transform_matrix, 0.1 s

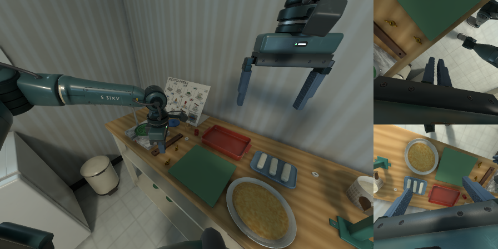R 398 -122 1281, 0 0 -100, 0 100 0, 110. L 441 163 1044, 1 1 -100, -99 -16 -1, 8. Base. Head 10 34. Camera 116 14 1394, 81 14 -56, 17 -99 0
right matrix: -1.000 0.001 0.001 0.398 0.001 1.000 0.001 -0.122 -0.001 0.001 -1.000 1.281; gripper: 0.110
left matrix: 0.155 -0.988 0.009 0.441 -0.988 -0.155 0.005 0.163 -0.004 -0.010 -1.000 1.044; gripper: 0.008
base: 0.000 0.000 0.000
head: 0.167 0.600

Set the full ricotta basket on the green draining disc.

right matrix: -1.000 0.023 0.004 0.400 0.023 1.000 0.005 -0.130 -0.004 0.005 -1.000 1.278
left gripper: 0.009
